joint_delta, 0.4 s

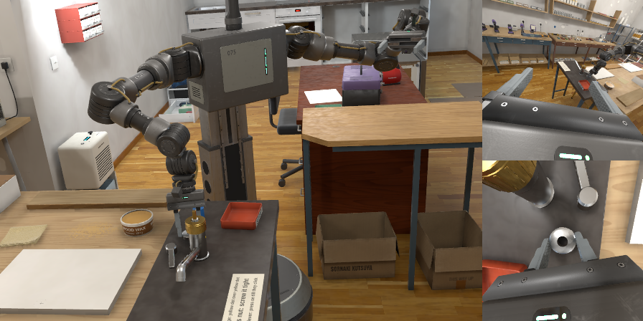R joints 86 60 -114 105 -57 -25 -25, 499 -451 28, 27 -12 -96, -41 -91 0, 47. L joints 46 64 -6 104 -62 32 -107, 534 343 450, 44 -88 -17, -90 -44 -4, 110. Torso joints 813. Base. Camera 1802 -944 800, -82 43 -37, 49 87 -8

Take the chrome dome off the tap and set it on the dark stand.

R477494498481525494485490 L502499498499499499499500 B500500500
